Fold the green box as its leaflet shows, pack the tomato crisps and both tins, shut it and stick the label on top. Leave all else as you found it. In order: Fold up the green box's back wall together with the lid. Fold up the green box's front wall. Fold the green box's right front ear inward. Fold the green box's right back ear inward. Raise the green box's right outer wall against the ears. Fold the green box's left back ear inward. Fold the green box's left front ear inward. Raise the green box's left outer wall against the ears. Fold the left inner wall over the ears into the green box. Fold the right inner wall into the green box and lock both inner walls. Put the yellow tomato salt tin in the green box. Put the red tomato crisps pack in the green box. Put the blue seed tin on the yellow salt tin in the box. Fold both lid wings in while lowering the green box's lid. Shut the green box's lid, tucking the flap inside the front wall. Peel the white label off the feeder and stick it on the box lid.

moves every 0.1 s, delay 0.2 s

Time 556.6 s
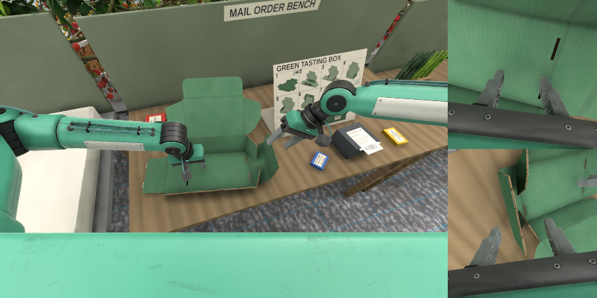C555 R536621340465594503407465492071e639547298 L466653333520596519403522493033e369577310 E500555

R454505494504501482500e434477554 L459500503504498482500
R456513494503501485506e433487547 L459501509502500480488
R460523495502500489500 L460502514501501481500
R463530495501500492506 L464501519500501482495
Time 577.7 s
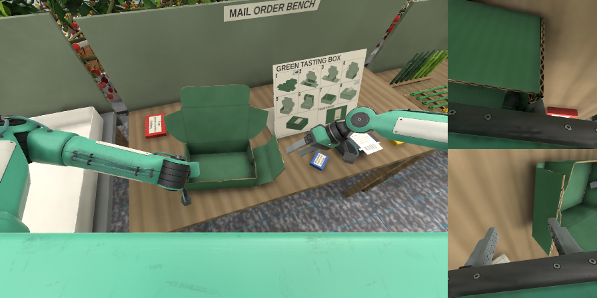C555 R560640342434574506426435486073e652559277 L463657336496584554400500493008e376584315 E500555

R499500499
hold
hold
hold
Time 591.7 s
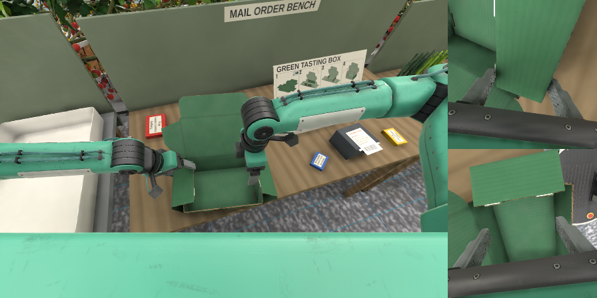C555 R517627321500600501511501401095e609561325 L464644326542586527411545493077e352575290 E500555

R504516501
R508531502e505514496
R514528502
R518516502500500500500
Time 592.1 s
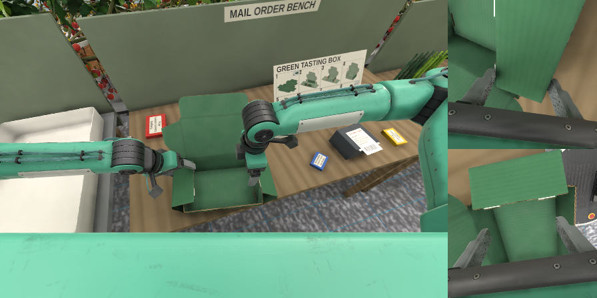C555 R519634322500600501511501401095e610564324 L464644326542586527411546493078e352575290 E500555

R520509501
R519507501
R513509500
R506511499
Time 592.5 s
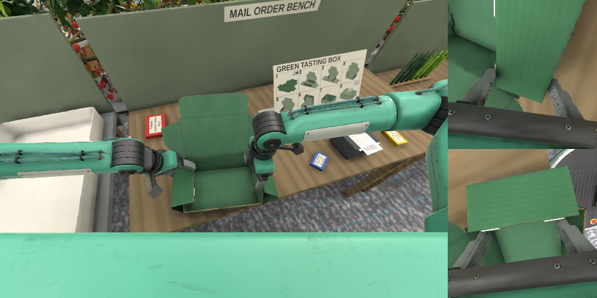C555 R527640323500600501511501401095e617566320 L464644326542586527411545493077e352575290 E500555

R502510500
R500507500500500500489 L500503499500500500500
R498507498 L503501498501499494500
R495507498500500500479 L507498498502497487496
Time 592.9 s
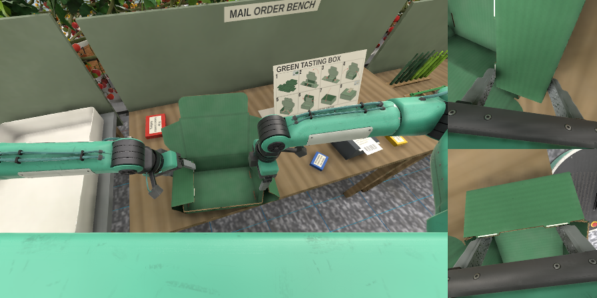C555 R528643323500600501511501401083e619568319 L464644326543586527412547493077e352575290 E500555

R491509497 L509497497502497487500
R489508497500501500483 L509498496502499492500
R492511498 L506499497501500496500
R496510498 L503500498
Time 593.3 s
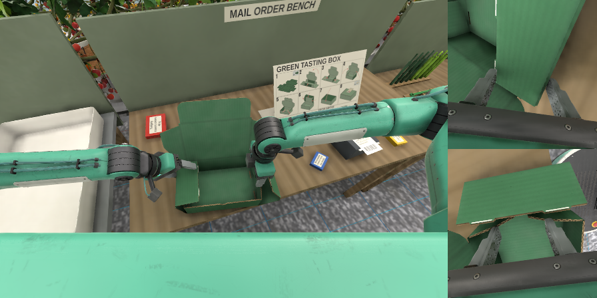C555 R525644323500600501510501401047e616570321 L467644325554578531420559492073e350578285 E500555

hold
hold
hold
L505503499501498507496
L509505498502497515500
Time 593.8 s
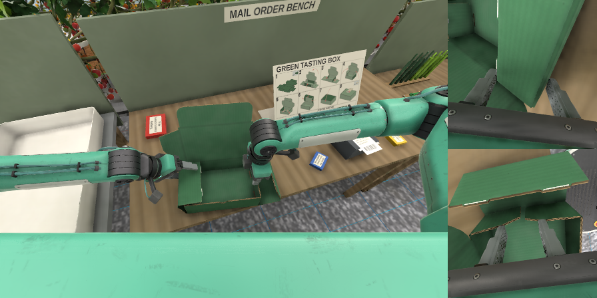C555 R524644323501600502510502400046e614570322 L467644325555577531421560492073e350579285 E500555

L510505497503497518500e527510538
L507505497503498518496
L505506497503498518500
L502507496503498518493
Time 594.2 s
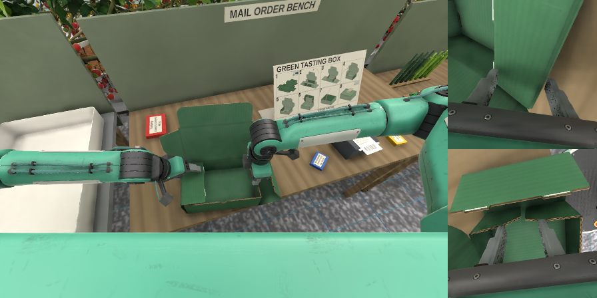C555 R524644323501600502510502400046e614570322 L470646324537586536410543491065e360583298 E500555

L500508495505498518500
L500510494506498517488
L498514492506498516500e534514522
L499519489506499514492
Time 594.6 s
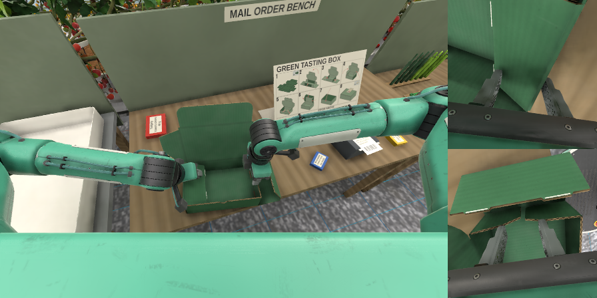C555 R524644323501600502510502400046e614570322 L469649323509590544402515490048e373588310 E500555

L499520487507499510500
L499519486505500506492
L498511491503500503500
L498505496501500501486
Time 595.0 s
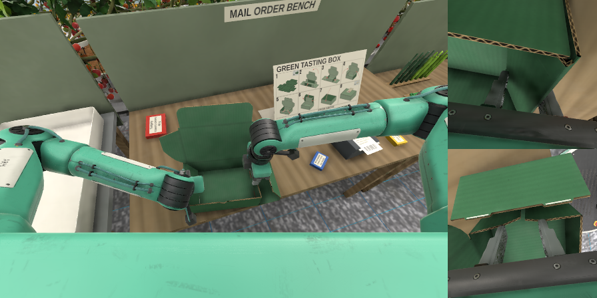C555 R524644323501600502510502401046e614570322 L468656318495586551401501489034e383595314 E500555

L495502497
R501509499 L496501498501501499490
L495500499501500500491
L497499499501501500494
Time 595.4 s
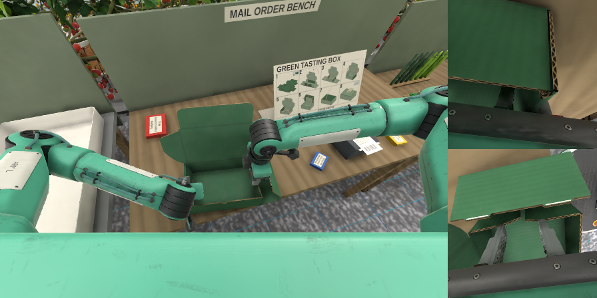C555 R524644323500600501510501401046e614570322 L466657317493585552401499489015e381595313 E500555

L498499499501501500495
R501506499
R501495499 L498502499
R501482499 L498505499e499499500
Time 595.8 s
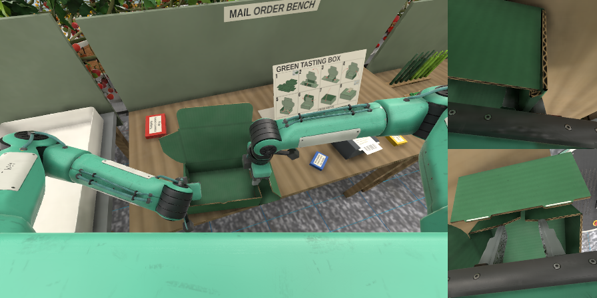C555 R524644323500600501510501401046e614570321 L465657317494585552401500489009e380595312 E500555

R500471499
R500467499500501500504e504480500 L498506501
R502464501499504502500e508478496 L497505511
R506463503498510505512 L495505523
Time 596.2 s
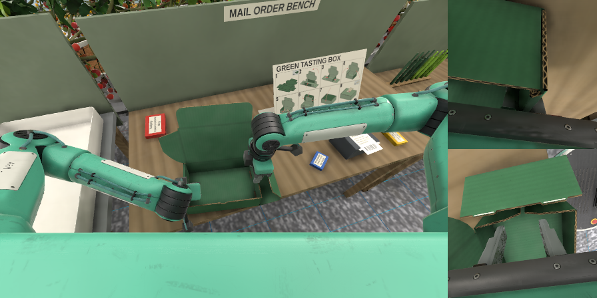C555 R524634322500600501509501400052e615564321 L465657316494585552401500489009e380595313 E500555

R515475508495521509500 L495505530
R523488513493532514511 L495505531
R527495515492537516500 L496505531e496491501
R528496516492538517512 L496505529e498491502
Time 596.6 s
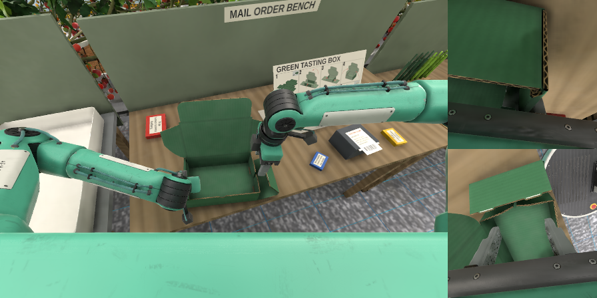C555 R529624325489599497487496401073e629561311 L464658325495585552400500490009e378590313 E500555

R525498516491537517500 L496505518
R523500516491536517505 L496505508
R519509515488533518500
R515518515486529520504
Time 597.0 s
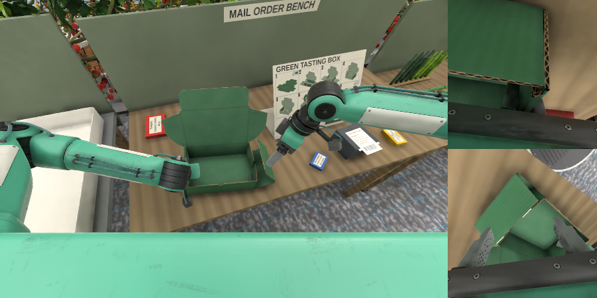C555 R540622332463593498440474424092e645565290 L463658334495585552400500490009e376587313 E500555

R511527515484526522500e511512475
R508532515482524523503e506515483
R507534515482523523500e503522486
R507532514484521521500
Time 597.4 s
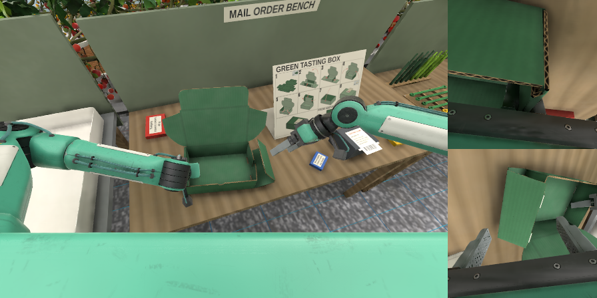C555 R547631339436577501428440464099e651571279 L463658335495585552400500490009e376587313 E500555

R505520509490513514500
hold
hold
hold
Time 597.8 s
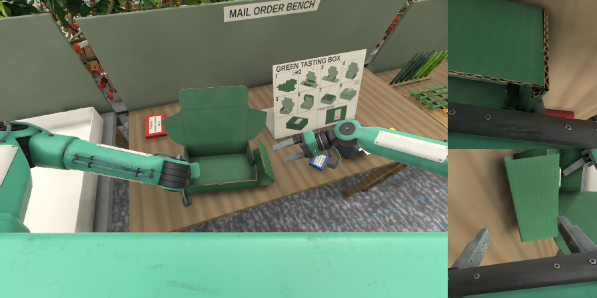C555 R550642344419558505442419494099e651578275 L463657335495585552400500490008e376587313 E500555

hold
hold
R498499499
hold
hold
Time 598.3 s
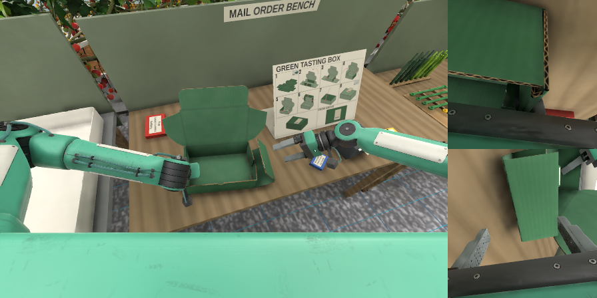C555 R549642344419558505441419494099e651577275 L463657335495585552400500490009e376587313 E500555

hold
R478503493500501501504
R458507488500502503500
R453506488500502503500
R460502492501503500489e488503522
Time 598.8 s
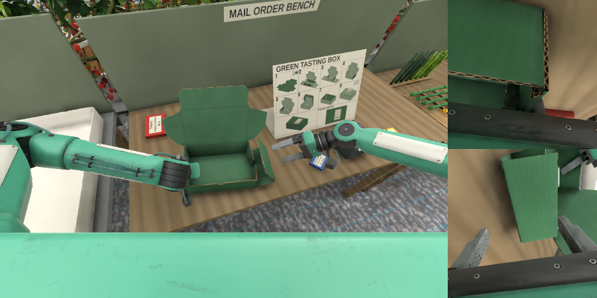C555 R543643342418557506442418494103e649580278 L463657335495585552400500490009e376587313 E500555

R469498495503503494500e489487527
R476495497504504488484
R481495498505504485500e485468535
R482497498505504484490
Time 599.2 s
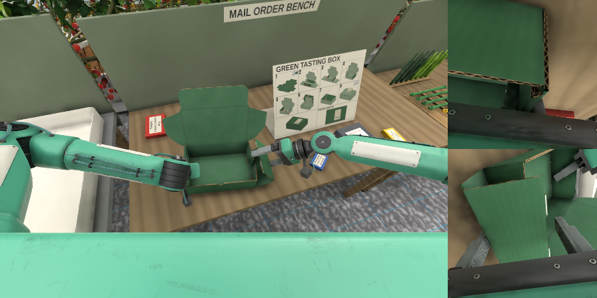C555 R527644339423563512436423494081e644576289 L463658335495585552400500490009e376587313 E500555

R483500498506504484500
R482500498506503484490
R485502498506503485500
R486502498507502485500
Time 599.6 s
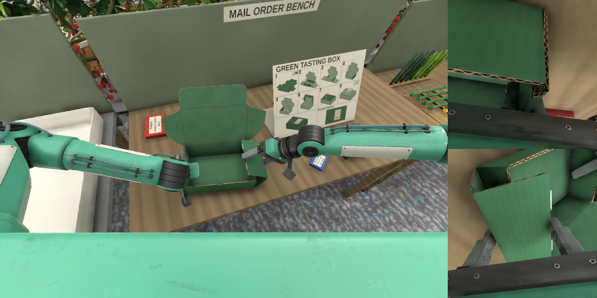C555 R522644339441578521420441493076e637570301 L463658335495585552400500490009e375587313 E500555

R489503499507502485500
R491504499507501486490e472502525
R495507500508501486490
R496509500509501487490
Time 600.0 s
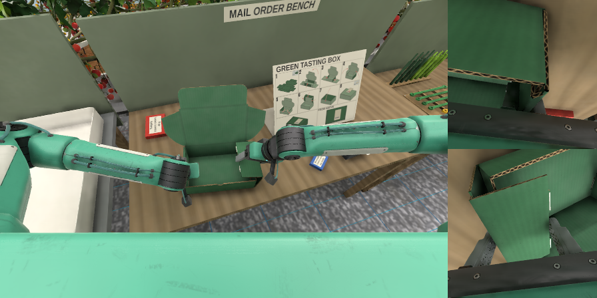C555 R519646338468589532405469492071e625571313 L463658335494585552400500490009e376587313 E500555

R499513502510501487490
R503519504511501487490
R505522506510502490490
R507525506509502493490e486518504
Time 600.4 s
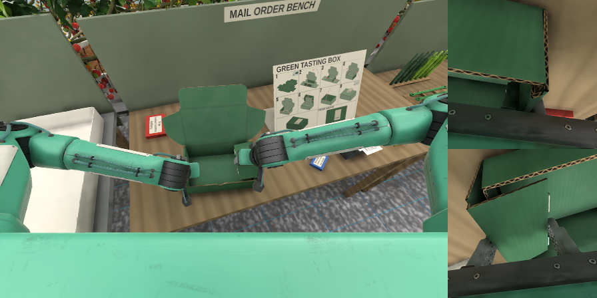C555 R519650339488589545401492490066e614574321 L463658335494585552400500490009e376587313 E500555

R509523506506502495490e493512502
R511514505502503496460e499508499
R510502503501502498463e504502497
R509501502501501500490e507499496
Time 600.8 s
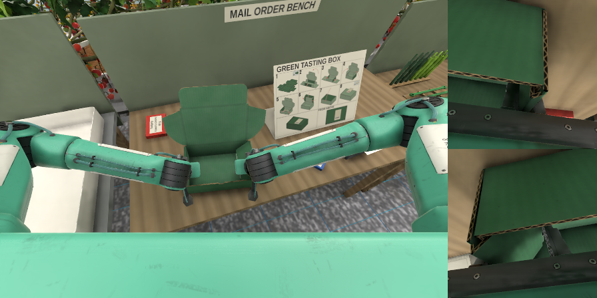C555 R520656340494585552401499490049e610578322 L464657335494585552401500489009e377587313 E500555

R505500501501501500490e504499498
R506499501500501499471e505500497
R508499500e506501496 L499502497
R507499500e504500497 L498499495500502500500
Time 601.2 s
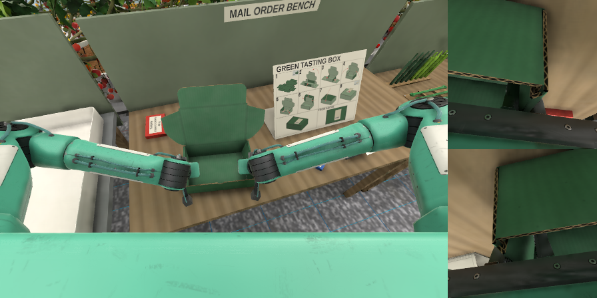C555 R523656341495585553400500491015e613577320 L463657335494585552401500489009e377587313 E500555

Re503500498 L497498495
R506499501
hold
hold
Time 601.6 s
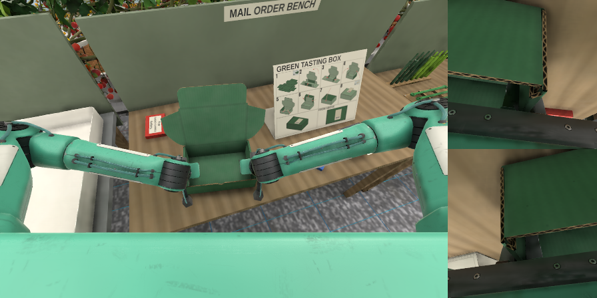C555 R524655340494585552401500489008e614577320 L463657334494585552401500489009e377587313 E500555

hold
hold
hold
R506499501501501494500 L495498498499501506500
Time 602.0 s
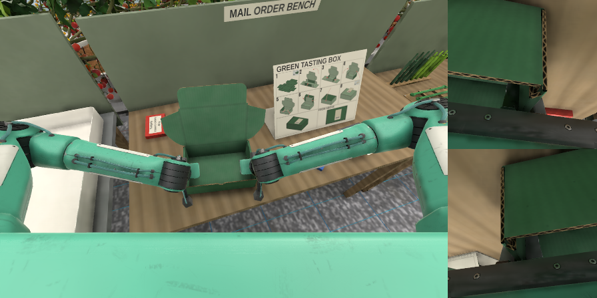C555 R524655340495585552401500489008e614577320 L463657334494585552401500490009e377587313 E500555

R506497500502501488510 L494497499499500512510
R507498500502501483505e474494517 L493497499498499516505
R506499500502502482506 L493498499498499517508
R504500501 L495500500499499512500
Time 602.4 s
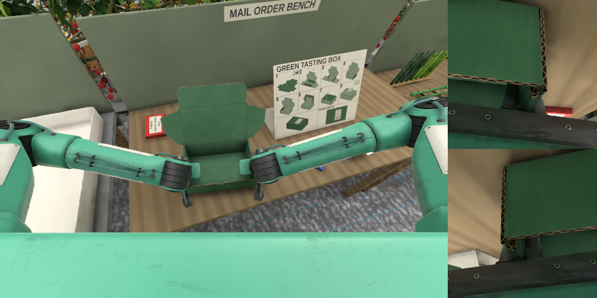C555 R525655340503584554401511488015e609576323 L462656334486584552401489490016e380587316 E500555

R502503499501501495500 L498503499
R503506499 L499505499e506501503
R503508499501500498500 L498508500501500502500e504501502
R502510501502500499500 L498510501502500502500
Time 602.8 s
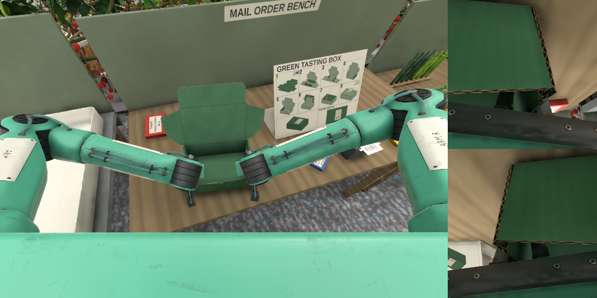C555 R525656341511583555403520490021e604576326 L462657334478583551403480490020e385587319 E500555

R502512501503500499500 L498512501503500502500
R502514502504500499500 L498514502504501501500
R501516502504500499500 L498516502504501501500
R501517502504500500500 L498518502504501502500
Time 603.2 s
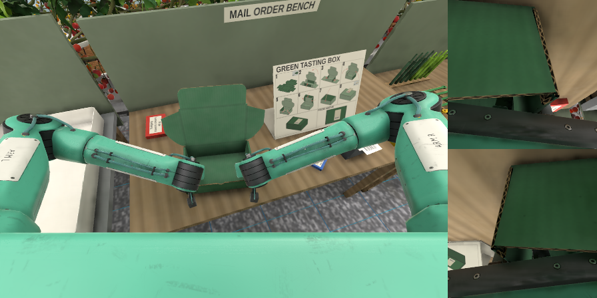C555 R525657342511581558403520489022e603578327 L462658335477581553403479489022e386588320 E500555

R501518502504499500500 L499519502504501502500
R502518503505499500506 L499518502505501501507
hold
L498517503
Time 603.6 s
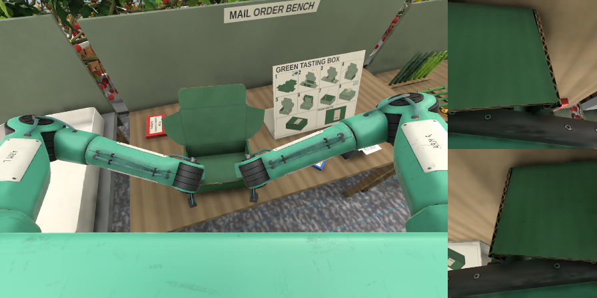C555 R525658343510581558403520489023e604579327 L462659336478582553403480490022e386589321 E500555

hold
hold
hold
hold
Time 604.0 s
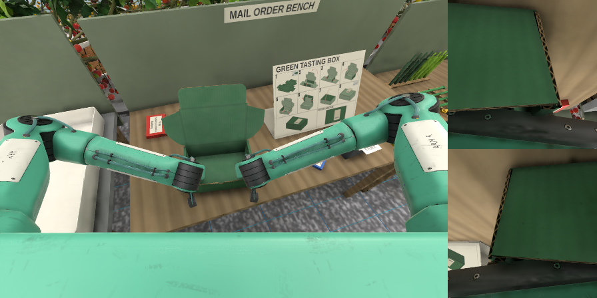C555 R525658343510581558403520489023e604578327 L462659336478582553403480490022e386589321 E500555

R502511501503500499500 L498512502503501502500
R502506500500501499510 L499506500501500502510
R501499499499501499509e499496502 L499500500500500502500
R501492499499500500516 L499493500500500500508
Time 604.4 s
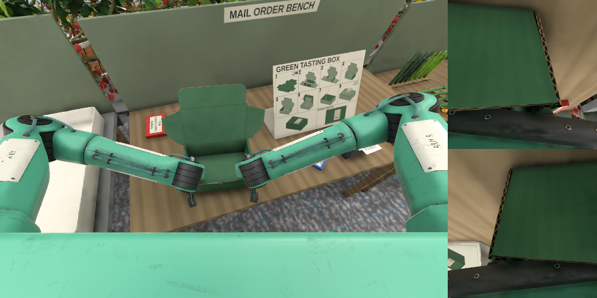C555 R525657342512582556403521490023e604578326 L462658335477583551403479490032e385588320 E500555

R500490500500500504500 L500490500502500496500
R498490498500500509509 L502490499503500491500e487493493
R497493496500500513500 L504493498503500487500e482494489
R496497496499500515500 L505496497503500486500
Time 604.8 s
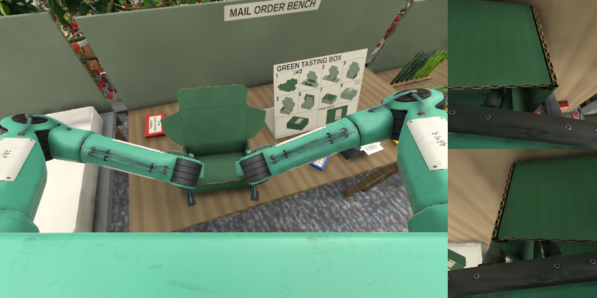C555 R525654341507584554402514490042e607575324 L462655334482585550402486490040e382586317 E500555

R498499498499500510500 L503498498502500491500
hold
hold
hold
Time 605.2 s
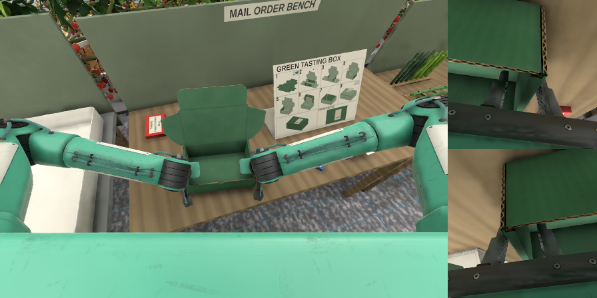C555 R524653340495585553401500490042e614576320 L463654334494585552401499489040e377586313 E500555

hold
hold
R500501498 L500501499
R501502498
L500501499
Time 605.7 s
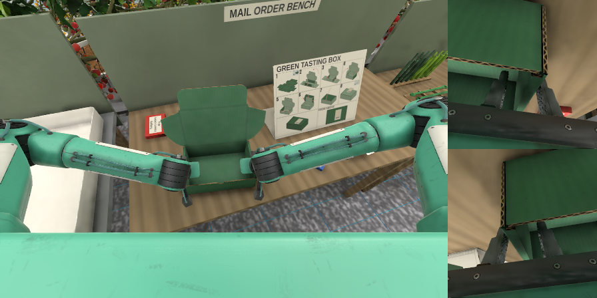C555 R524653340495585553401500490042e614576320 L463654334494585552401499489040e377586313 E500555

hold
hold
hold
R500475501495500499506e502479503 L500477498495500499507
R503452503490499499513e508461501 L497455497491500499514
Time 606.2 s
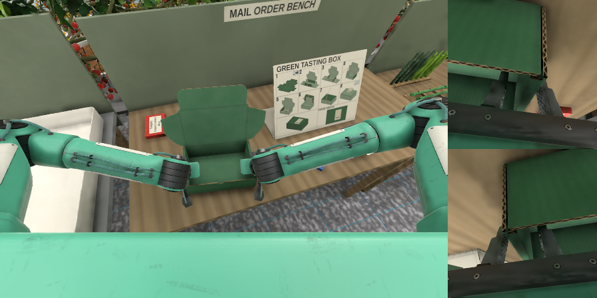C555 R524654340495585553401500490042e614577320 L463655333494585552401499489040e377586313 E500555

R516452505490495499500e525456489 L486453497491500499500
R533467507490490498508 L473464498492500499508
R548479510491485498500 L458476501493499499500
R558487512492482498508 L447485504494499499512e453476452
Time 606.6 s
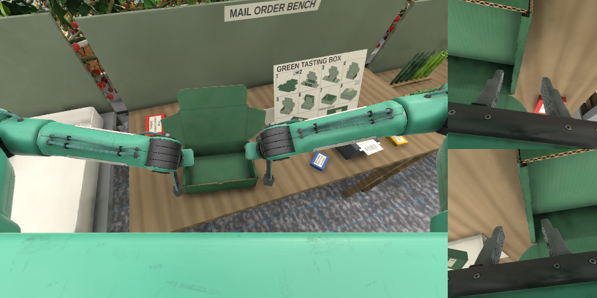C555 R534635343492592538402501479063e624560315 L455636333495592540401500489062e368573310 E500555

R562492512492481497500 L443491508494498499500e456479448
R563493513493481496507 L443495513493498499515e466482452
R563494513493480496500 L447500522492498499500
R564495513493480495508 L453504531491498499516
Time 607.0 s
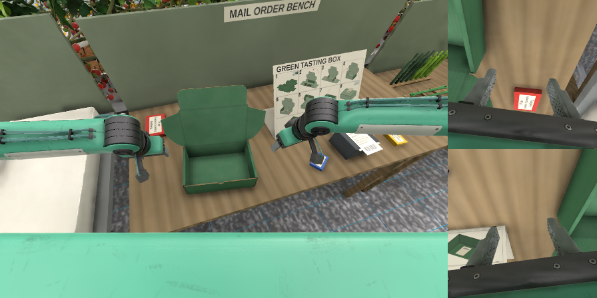C555 R561631349487596524412500453078e644552294 L430633338496595530401500487089e349564289 E500555

R564497513493480495500 L465509540490498499500
R564498513494480494508e509498481 L477512548490498499504
R564500513494480494500e507496485 L489513553491498499500
R564501513495481493508 L497513555492498499500
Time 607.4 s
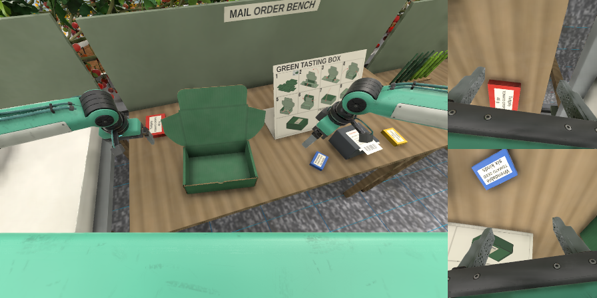C555 R589630355489599511429500429094e651552280 L417638357497599515401500484109e348563287 E500555

R565501513495481493500 L503511556492498499500e533506545
R565501513496480493507 L506508556493498499500e538505546
R565503513497480492500 L508506556494498499500e542506545
R565505513497480492500 L508505552495499499500e542508539
